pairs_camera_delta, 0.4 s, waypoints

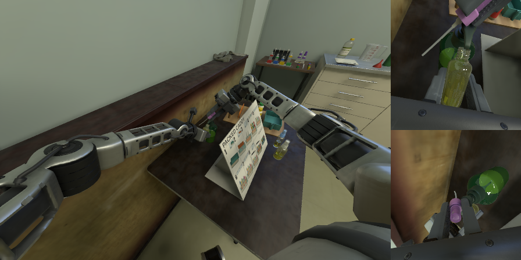R 77 -70 626, -66 55 51, 75 51 42, 19. L 47 20 640, 53 12 84, 76 36 -54, 32. Base. Head -19 41. Camera 527, 0 -75 -66

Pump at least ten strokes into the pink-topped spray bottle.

R: position x=+2 y=+10 z=+8 rotation rx=-0.3 ry=+0.9 rz=-0.8 grip=-19 | L: position x=+0 y=+0 z=+2 rotation rx=+0.0 ry=+0.7 rz=+0.6 grip=-31
